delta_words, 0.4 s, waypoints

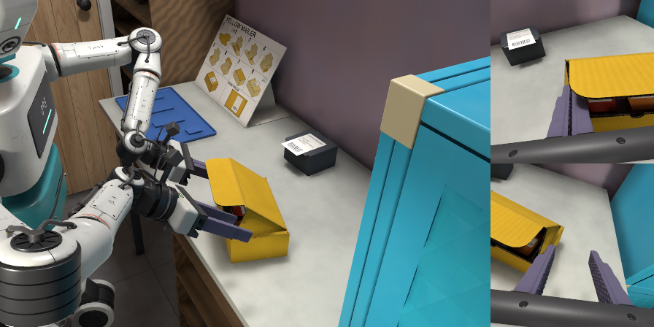R -2 624 686, 76 58 29, 46 -17 -87, 56. L -27 685 938, 86 47 19, 24 -5 -97, 2. Base. Camera 780, 1 56 83, 100 -2 0

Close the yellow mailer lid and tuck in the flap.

R right 16 up 43 away 2 tipnear 16 ccw 21 tipleft 3 L right 0 tipaway 0 close 2 B500500500
